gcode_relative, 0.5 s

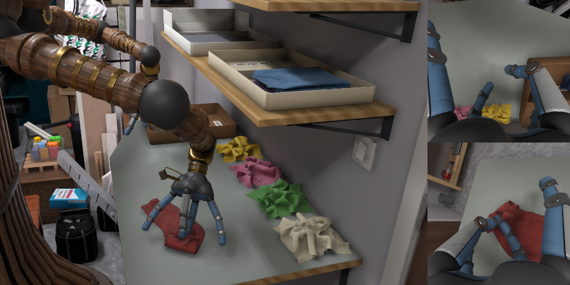R 518 -337 841, -32 -62 -72, 33 64 -70, 0, tips 0 -3 178, 116 0 177, 0 15 176, -115 0 177. L 479 262 944, 0 -1 -100, -71 71 0, 44, tips 0 31 179, 145 0 159, 0 -32 179, -146 0 157. Camera 379 -1275 1552, 21 89 -41, 98 -22 3

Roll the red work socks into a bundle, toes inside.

T1 G91 G1 X5.1 Y8.3 Z-1.0
